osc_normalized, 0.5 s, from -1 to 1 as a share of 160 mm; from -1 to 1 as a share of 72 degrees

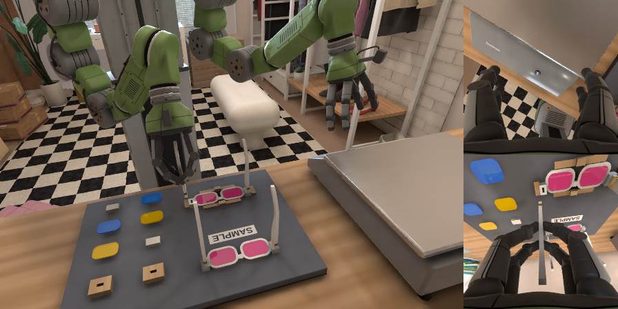R 502 -103 127, 44 -11 -89, 33 94 5, 0, tips 18 -7 145, 18 8 146, -18 4 145, -18 -5 145. L 549 334 169, 34 11 -93, 26 -97 -1, 126, tips 18 74 147, 18 -74 147, -18 -74 147, -18 74 147. Base. Camera 954 -217 469, -74 39 -55, 48 87 -4

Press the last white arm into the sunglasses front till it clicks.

[-0.034, 0.082, -0.097, -0.025, 0.003, 0.054, 1.00, 0.006, -0.006, 0.005, -0.003, -0.003, -0.006, 0.000, 0.000, 0.000, 0.000, 0.000, 0.000, 0.002, 0.001, -0.002, 0.000, 0.000, 0.000, -1.00, 0.000, 0.000, 0.000, 0.000, 0.000, 0.000, 0.000, 0.000, 0.000, 0.000, 0.000, 0.000, 0.000, 0.000, 0.000]
